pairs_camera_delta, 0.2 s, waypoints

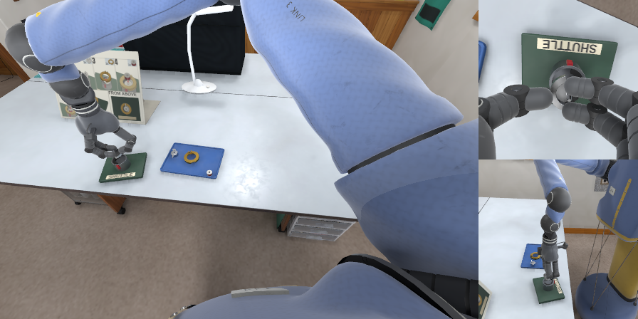R -425 -25 701, 0 64 77, -98 14 -12, 10, tips 0 -17 159, 15 15 160, -15 15 160. Base. Camera 611, 0 -64 -77

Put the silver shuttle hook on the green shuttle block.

position x=+0 y=+11 z=+14 rotation rx=-0.1 ry=+1.4 rz=+1.0 grip=-10 thumb thumb_x=+0 thumb_y=+7 thumb_z=-4 index index_x=+0 index_y=-5 index_z=-2 middle middle_x=+0 middle_y=-5 middle_z=-2 | base forward=+0 left=+0 turn_left=+0.0
